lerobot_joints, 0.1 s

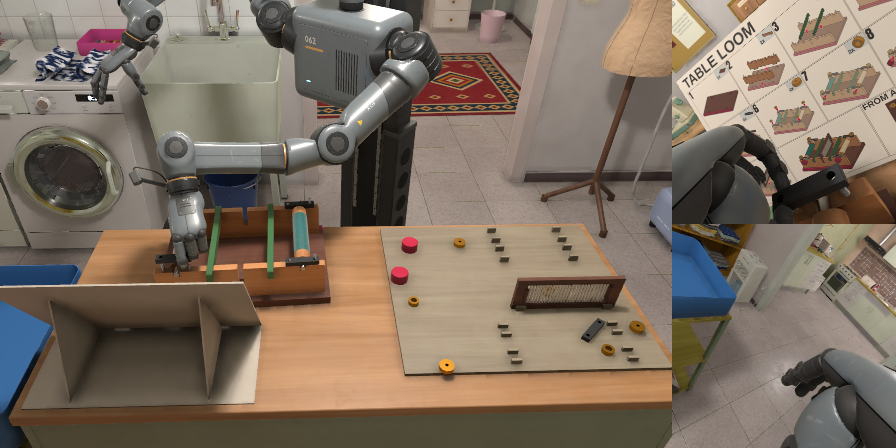R joints 50 135 -72 114 -78 33 -155, 424 -510 224, 0 0 -100, 91 -42 0, 96, tips 17 -13 122, 29 106 123, 6 107 125, -18 107 121. L joints 59 -1 -29 50 -10 -98 88, 713 85 122, 3 6 -100, -57 -82 -7, 4, tips 17 -31 107, 25 -58 109, 6 -45 63, -14 -43 56. Torso joints 702. Base. Camera 1203 823 839, -64 -48 -60, -61 80 1
{"right_j1.pos": 50.2, "right_j2.pos": 135.3, "right_j3.pos": -72.5, "right_j4.pos": 113.9, "right_j5.pos": -78.3, "right_j6.pos": 33.1, "right_j7.pos": -154.7, "right_grip.pos": 100, "right_thumb_x.pos": 16.9, "right_thumb_y.pos": -12.7, "right_thumb_z.pos": 121.9, "right_index_x.pos": 29.1, "right_index_y.pos": 106.0, "right_index_z.pos": 123.5, "right_middle_x.pos": 5.6, "right_middle_y.pos": 107.0, "right_middle_z.pos": 124.6, "right_ring_x.pos": -18.0, "right_ring_y.pos": 106.8, "right_ring_z.pos": 121.1, "left_j1.pos": 58.5, "left_j2.pos": -0.7, "left_j3.pos": -28.9, "left_j4.pos": 49.6, "left_j5.pos": -10.4, "left_j6.pos": -98.4, "left_j7.pos": 87.7, "left_grip.pos": 4, "left_thumb_x.pos": 16.7, "left_thumb_y.pos": -31.1, "left_thumb_z.pos": 107.0, "left_index_x.pos": 24.9, "left_index_y.pos": -58.1, "left_index_z.pos": 109.0, "left_middle_x.pos": 5.6, "left_middle_y.pos": -44.9, "left_middle_z.pos": 63.3, "left_ring_x.pos": -13.6, "left_ring_y.pos": -43.0, "left_ring_z.pos": 56.4, "t1.pos": 702.2, "forward.pos": 0.0, "left.pos": 0.0, "turn_left.pos": 0.0}

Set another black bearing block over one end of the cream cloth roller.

{"right_j1.pos": 50.2, "right_j2.pos": 135.4, "right_j3.pos": -72.5, "right_j4.pos": 113.9, "right_j5.pos": -78.3, "right_j6.pos": 33.1, "right_j7.pos": -154.7, "right_grip.pos": 100, "right_thumb_x.pos": 16.8, "right_thumb_y.pos": -12.7, "right_thumb_z.pos": 121.9, "right_index_x.pos": 29.1, "right_index_y.pos": 105.9, "right_index_z.pos": 123.5, "right_middle_x.pos": 5.6, "right_middle_y.pos": 107.0, "right_middle_z.pos": 124.6, "right_ring_x.pos": -18.0, "right_ring_y.pos": 106.8, "right_ring_z.pos": 121.1, "left_j1.pos": 58.4, "left_j2.pos": -0.8, "left_j3.pos": -29.0, "left_j4.pos": 49.3, "left_j5.pos": -10.5, "left_j6.pos": -98.1, "left_j7.pos": 87.9, "left_grip.pos": 0, "left_thumb_x.pos": 19.1, "left_thumb_y.pos": -40.3, "left_thumb_z.pos": 103.1, "left_index_x.pos": 24.0, "left_index_y.pos": -48.4, "left_index_z.pos": 103.9, "left_middle_x.pos": 5.6, "left_middle_y.pos": -44.5, "left_middle_z.pos": 63.6, "left_ring_x.pos": -13.5, "left_ring_y.pos": -43.1, "left_ring_z.pos": 56.4, "t1.pos": 702.2, "forward.pos": 0.0, "left.pos": 0.0, "turn_left.pos": 0.0}
